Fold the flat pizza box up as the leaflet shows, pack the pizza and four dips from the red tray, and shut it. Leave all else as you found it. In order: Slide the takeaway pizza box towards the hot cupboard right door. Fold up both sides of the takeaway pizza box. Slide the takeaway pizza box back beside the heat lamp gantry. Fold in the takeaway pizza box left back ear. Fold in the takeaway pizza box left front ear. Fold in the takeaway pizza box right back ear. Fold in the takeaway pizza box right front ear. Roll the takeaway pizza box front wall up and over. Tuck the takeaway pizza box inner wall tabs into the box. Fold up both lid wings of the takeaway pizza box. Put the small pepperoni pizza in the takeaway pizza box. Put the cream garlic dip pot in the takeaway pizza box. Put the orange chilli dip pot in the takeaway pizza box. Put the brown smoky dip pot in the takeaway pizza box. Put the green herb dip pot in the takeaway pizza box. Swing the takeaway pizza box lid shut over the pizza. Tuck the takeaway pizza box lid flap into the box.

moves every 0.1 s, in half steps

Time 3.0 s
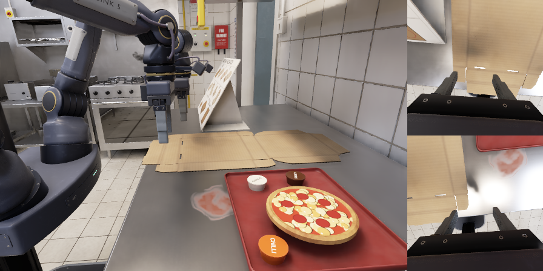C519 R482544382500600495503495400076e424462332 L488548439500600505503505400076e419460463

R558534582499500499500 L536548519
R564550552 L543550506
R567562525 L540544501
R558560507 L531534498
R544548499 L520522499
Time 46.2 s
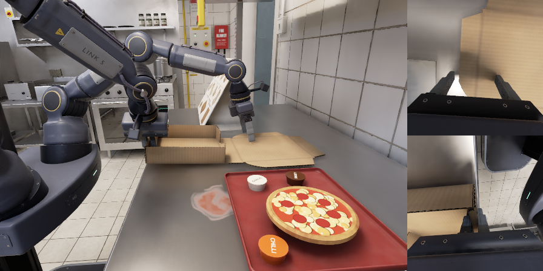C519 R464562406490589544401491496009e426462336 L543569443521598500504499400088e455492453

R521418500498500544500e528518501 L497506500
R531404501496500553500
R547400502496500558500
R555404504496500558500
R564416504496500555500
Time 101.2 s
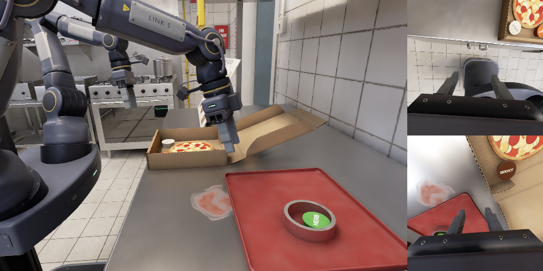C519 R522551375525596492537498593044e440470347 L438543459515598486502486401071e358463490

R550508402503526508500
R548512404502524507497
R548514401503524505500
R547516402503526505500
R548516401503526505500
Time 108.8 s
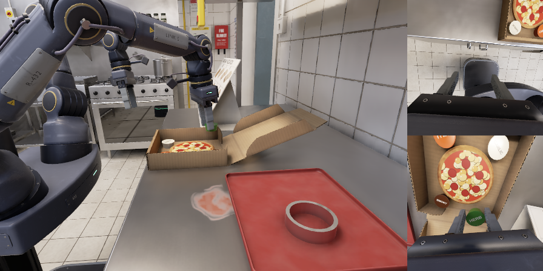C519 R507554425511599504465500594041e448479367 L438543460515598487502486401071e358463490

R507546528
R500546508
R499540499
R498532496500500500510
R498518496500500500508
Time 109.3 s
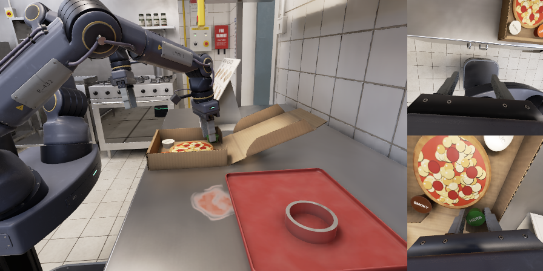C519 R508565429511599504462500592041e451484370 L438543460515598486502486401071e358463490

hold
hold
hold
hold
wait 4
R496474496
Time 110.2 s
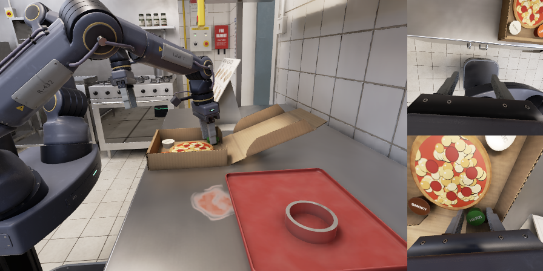C519 R508566429512599505462500592049e451484370 L438543460515598486502486401071e358463490

R494450492
R496438480504504501500
R502444462509512502492
R515464433516522506500
R523484408522528509486e494484422 L500498494
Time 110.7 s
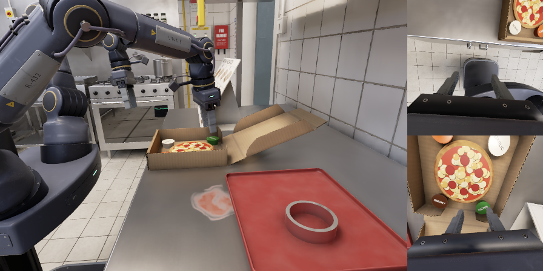C519 R509554421510599510470494595048e448478361 L438543460515598486502486401071e358463490

R530498398525532511500 L505500483503500497500
R531498396525534511493 L511502470504500493500
R531496396525534509500 L521504449504498487500
R530496398525534509494 L532506432506498481500
R528496399523534510500 L535508424507498480500
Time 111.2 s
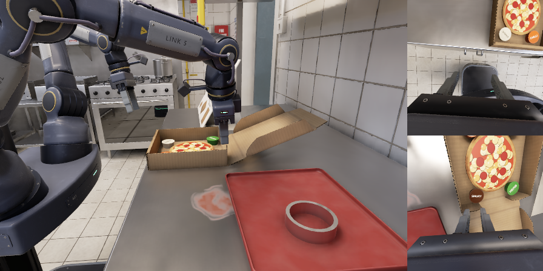C519 R517553393507595530502470595022e447478339 L443544449523597490502489401071e364460489

R532498405525534511495 L537506423506498478500
R539500433528538511500 L537506423506498478500
R547506462533544514495 L535506422506498478500
R556510488536550514500 L535506422506498478500
R560512502538552515497 L535506422506498478500
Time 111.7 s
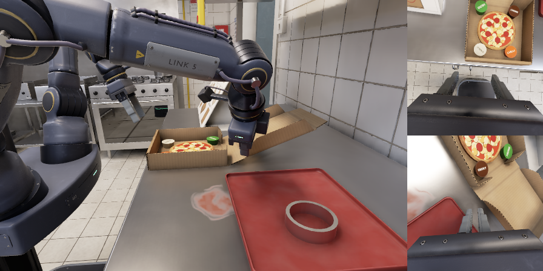C519 R530554378512585552541448575012e449486327 L453546428541591497503496400071e383455481

R560510508538552515500 L535506424506498478500
R560512505538552515500 L535508424505498480500
R564512504539554516500 L537516429503498484500e569496422
R561510504538552515493 L538524443502498489500
R553508504533546511500 L532524461
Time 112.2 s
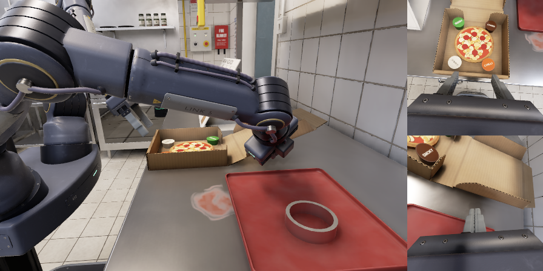C519 R547558380530566569575439525000e455497323 L464550409555584503504500400071e402453463

R541506502526538510500 L521520476
R523502502514522505500 L508512491
hold
hold
hold
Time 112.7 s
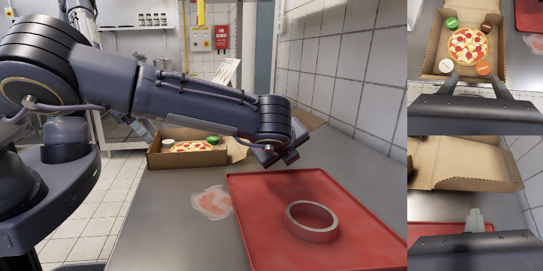C519 R553559380540559570581441503000e456500322 L467553406556583503504500400071e407454458

hold
hold
R497498503 L499498501
R497498506 L500498503
hold
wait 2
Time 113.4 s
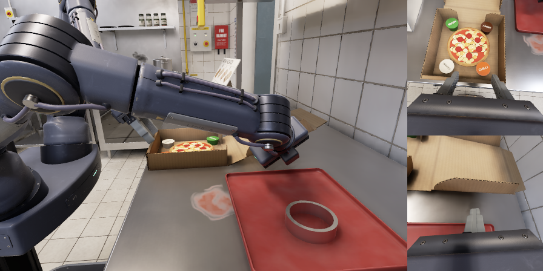C519 R553559380540559570581441504000e456500322 L467553406556583502504500400071e407454459

R505516531 L496508502
R510532560501500501500 L497516503
R514534566 L499518501
R514524550 L499516501
R509512541 L497510500
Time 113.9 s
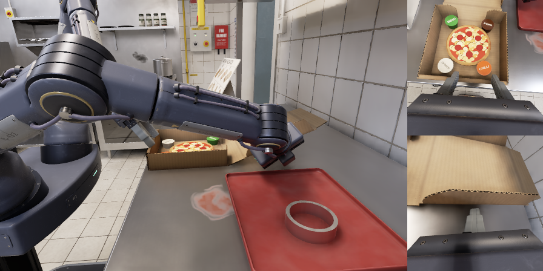C519 R556565392540559571581441503000e461505329 L467556407556583503504500400070e408454457

R503502535 L497510500500498500500
R494482519
R483464507499500501500
R472450502499500504500
R462446501499498510500e476448506
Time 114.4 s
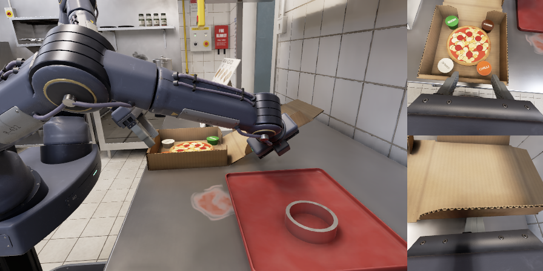C519 R553560397539560570582443504000e460500331 L467556407557582503505500400070e408454456

R460446499499500516500
R462450498500500518500
R452456500498500520500
R439462499498498520500
R428474500500498518500
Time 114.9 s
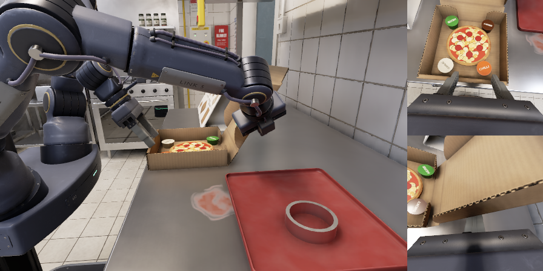C519 R541548396529566570590456504000e452487332 L467556407557582503505500400070e408455456

R426484498500500518500
R429492498498500520500
R432498498498500520500
R448504499501500517500
R462502498499498516520
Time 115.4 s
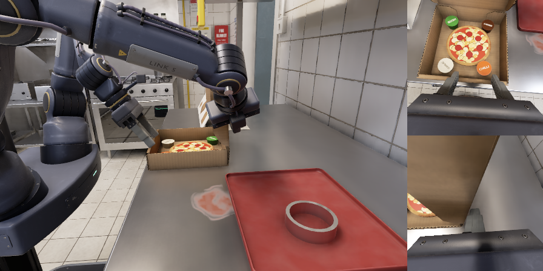C519 R524546395518570569596472504000e444479329 L467556407557582503505500400070e408455456

R477496498501498517500
R492486500501500517540
R497482506492502517540
R496478513481502518540
R491484519478500518540
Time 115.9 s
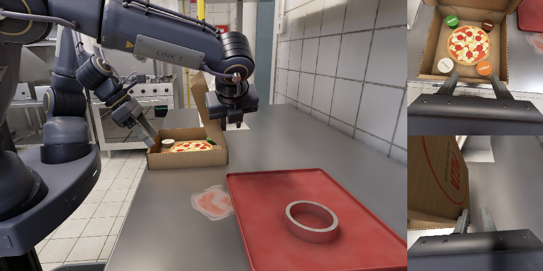C519 R521543396506576565599488504035e446478334 L467556407556582503505500400070e408455457

R487494521478500518540 L499510501
R486498522478500518531
R484500524477500520527
R476510530472498526500
R469520534465496533500
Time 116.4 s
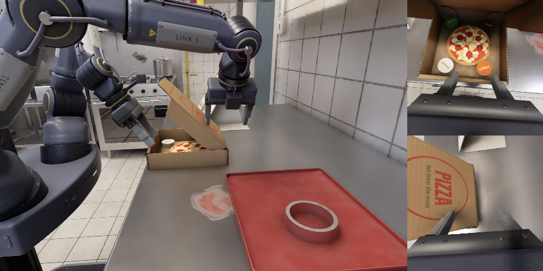C519 R517543401491588546600508505090e450480348 L467556407557582503505500400070e408455457

R472526528469496531500
R477526517477498523500 L497508500
R485518508488498513500 L497498500
L493488505500500503497
L469482523499500507500
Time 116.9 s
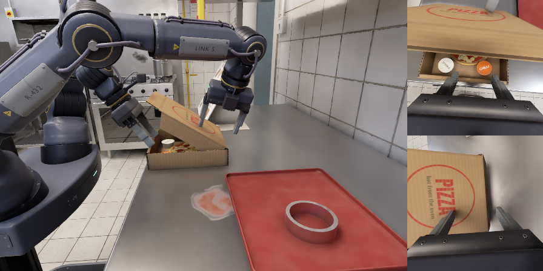C519 R513548405473592530596527505090e456488359 L467555407556583503505500400071e407455458

R497500500 L443482543499500516500
R492508500495498506500 L432478555498500523500
R489516501488496513500 L432466555500500530497
R486522501487496518500 L455440535499500540500
R486522501490498518500 L481418512499500550497
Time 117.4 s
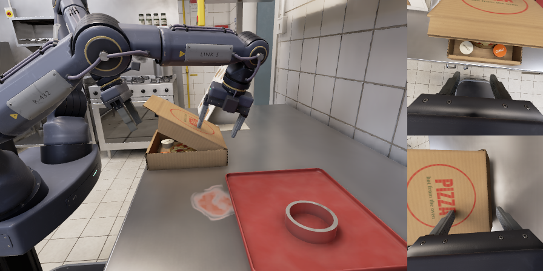C519 R511550405465591523594535505090e459493363 L452546419535593502505500400064e393454474

R486524498494498516500 L504420498499500555500
R484522499495498514500 L520434496497500557500
R489514498 L535462499497500551500
R493504499499500501500 L543480500498500541500
L528494501500500524500
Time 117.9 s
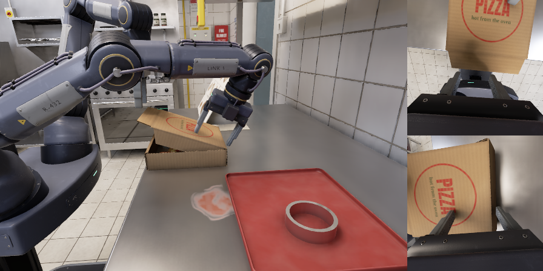C519 R509555405456588519590544504090e461499366 L459532419491600499505500400061e407456469

L510498501499500510500
hold
R497500500
L499500499
hold
L497500497
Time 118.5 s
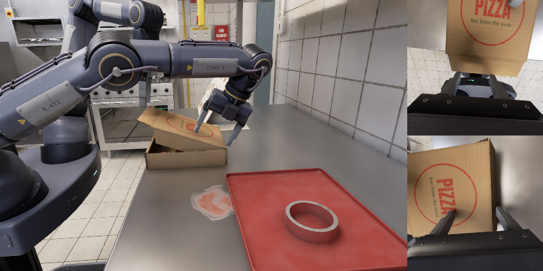C519 R509555405456588519590544504091e461499366 L460532419486599499505500400061e409456468

L498500496
hold
hold
hold
L495520503501502501500
L489544506500504503500
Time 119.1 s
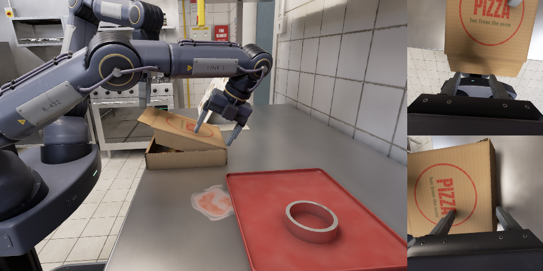C519 R509555405456588519590544504091e461499366 L460533419486599499505500400061e410457468

R497500500 L485568505499504504500
R496500499500502500500 L482582502500502506500
R493498499 L484582499
R493498499 L487576499
R493498499500502500500 L493564499
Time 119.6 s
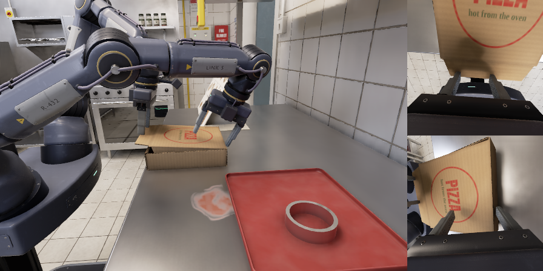C519 R508555405456588519590544504090e461498366 L457554419482598500503500400061e416459466

R493498499 L497552500
L497540500
R496500499 L494540500500500500500
R497502500500500500500 L497540500500500500500
L503534500500500497500
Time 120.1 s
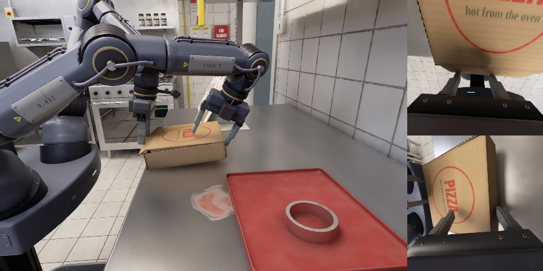C519 R507555405457588520590543503092e460497365 L456561419483599500503500400061e419460465

L513508501501498487500
L507480501500498479500
L507466501501498469500
L510460498501498463500
R492498500 L513462498500498467500
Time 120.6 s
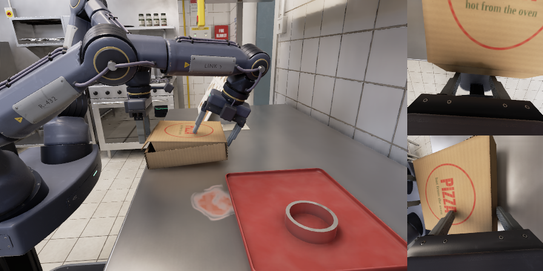C519 R508555405457588520590543503092e460496365 L458558419503600500503500400061e410456467

L515466498500500476500
L523474499499500480500
L527484500499498483500
L530494500501498484500
L530500500501498484500
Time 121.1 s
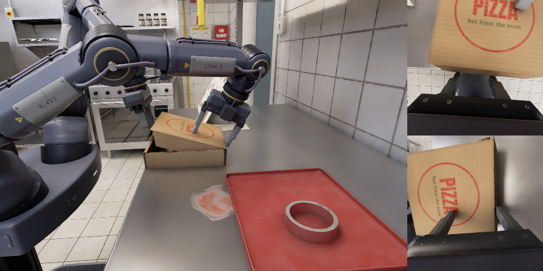C519 R508555405457588520590544503091e460497365 L463553419520598501502500400061e405455468

L520502499
L508498500500498494500
hold
hold
R494502500499504489500 L503502503500502500500
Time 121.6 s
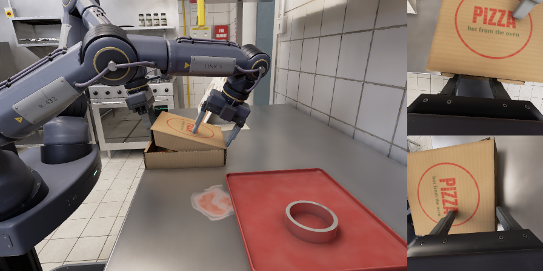C519 R508555405456588520590544503091e460496365 L465554420524597501503500400061e406455467

R492506500500506476500 L504506504500504500500
R490510499501504472500 L500504503500504497500
R490514499500500473500 L494500500
R493516499499500475500 L489498501
R494510500500500479500 L483496501
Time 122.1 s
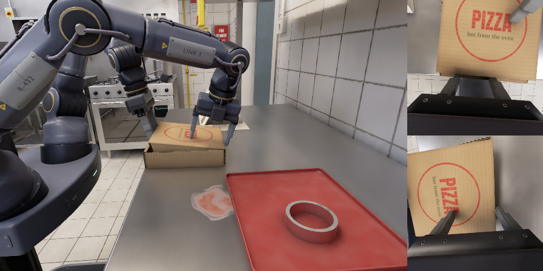C519 R506557405478595521597523500090e451482359 L464556420524597500500500400061e406455467

R494508500500500482500 L473492500
R494506500501500484500 L463488499
R496502499499500489500 L453478498
L452472500
R503496500 L469474507499500501500
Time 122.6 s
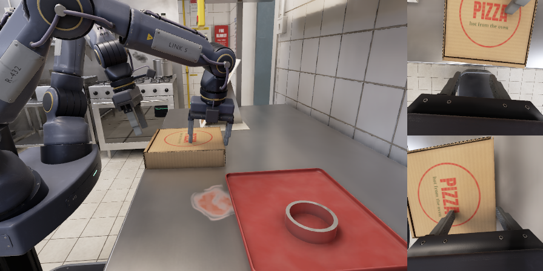C519 R506558405489597521599511500090e447476357 L455552420525597500500500400061e397454471

R507486498499500501500 L489482515499500504504
R509460490500500500500 L503480527499500504500
R506436478500500494500 L505474539497500506508
R495424463499504489500 L505470545496500504500
R485426451499510489500e446450470 L507466549496500504506
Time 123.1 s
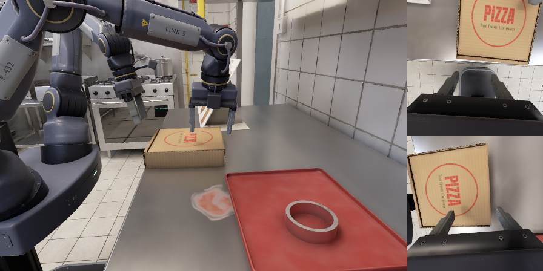C519 R507547400492598521600508499090e443473354 L455546428521598498500498400069e390454477

R472442432498520490500 L508466551496500507500
R463458418497528492500 L508466551496500507504
R458466409498530493500 L507468546497502506500
R458468412498530493500 L505470542497502506500
R463474427497526495500 L503480532
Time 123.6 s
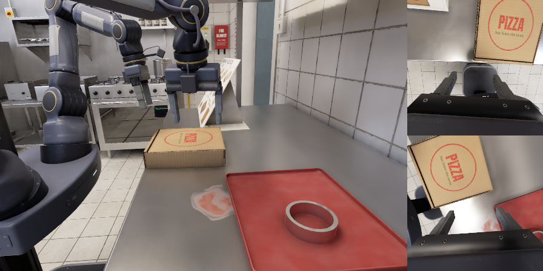C519 R499535379505598520597500475090e424460342 L457537441515599494499494400078e383455481

R474482448497520497500 L503486521499500501500
R486490474 L502494510
R495496490 L500498503500500500503
hold
hold
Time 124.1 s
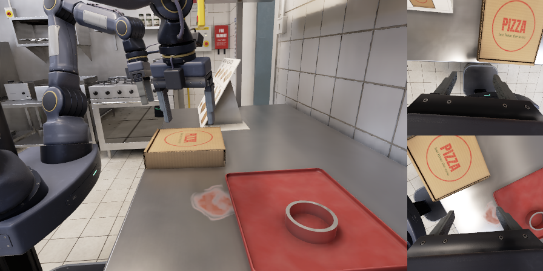C519 R495533372508598518594498467090e418458338 L458535444514599493499493400080e382455482

L497498500
hold
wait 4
R497498497
hold
hold
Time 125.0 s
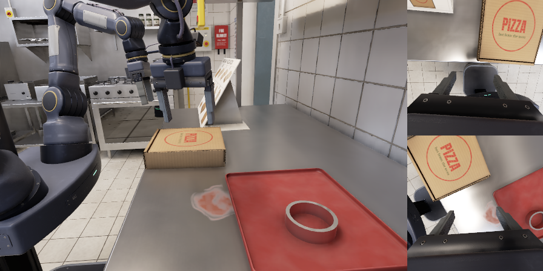C519 R495533372508598518594498467090e418458338 L457535444514599493499493400081e382455482

hold
hold
hold
hold
hold
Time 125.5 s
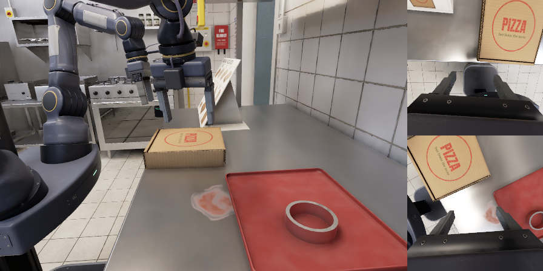C519 R495533372508598518594498467090e418458338 L457535444514599493499493400081e382455482

hold
hold
hold
hold
hold
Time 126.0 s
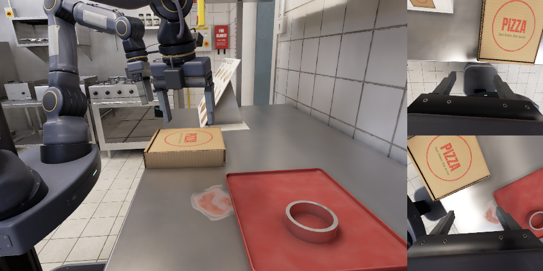C519 R495533372508598518594498467090e418458338 L457535444514599493499493400081e382455482

done
